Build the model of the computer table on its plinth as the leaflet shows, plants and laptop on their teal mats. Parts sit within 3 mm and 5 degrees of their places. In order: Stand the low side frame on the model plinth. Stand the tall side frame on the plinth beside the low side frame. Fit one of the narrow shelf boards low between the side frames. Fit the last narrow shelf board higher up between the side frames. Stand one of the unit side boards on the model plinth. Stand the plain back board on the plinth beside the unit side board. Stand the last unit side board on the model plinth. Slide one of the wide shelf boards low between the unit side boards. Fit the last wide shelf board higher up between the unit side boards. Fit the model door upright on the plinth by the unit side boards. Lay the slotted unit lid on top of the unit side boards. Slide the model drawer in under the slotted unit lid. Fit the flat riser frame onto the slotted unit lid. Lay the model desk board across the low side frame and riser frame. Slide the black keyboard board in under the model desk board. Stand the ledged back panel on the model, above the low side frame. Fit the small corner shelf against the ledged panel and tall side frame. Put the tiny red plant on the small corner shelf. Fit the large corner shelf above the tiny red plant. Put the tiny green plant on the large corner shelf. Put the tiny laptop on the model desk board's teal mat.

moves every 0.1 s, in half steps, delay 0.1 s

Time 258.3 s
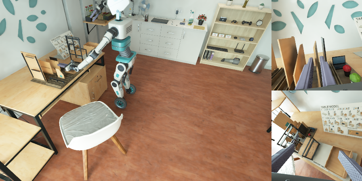C539 R364644807441566454496555584128e455639876 L279739670405500532532499595019e399689643

L489502504
hold
L498500500
L500500500500500500481
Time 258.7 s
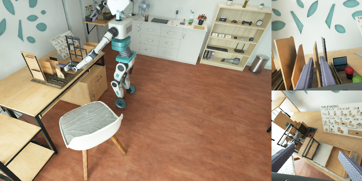C539 R364644807441566454496555584128e455639876 L276739671405500532532499595019e396690645

hold
hold
hold
hold
hold
